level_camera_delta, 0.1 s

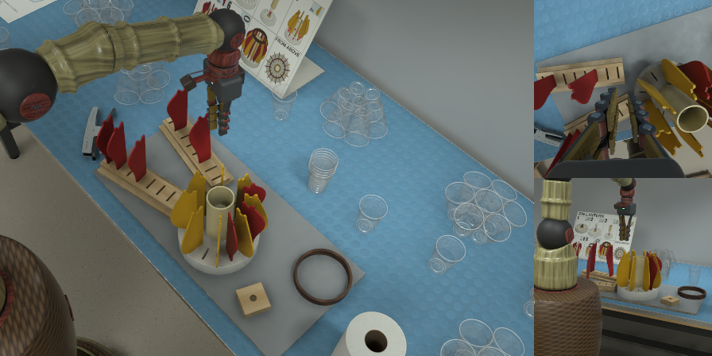R -18 995 858, -1 100 -2, 50 -1 -86, 14. Base. Camera 2096, 8 81 58, 100 -9 0

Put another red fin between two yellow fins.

R466502550501493501500 B500500500
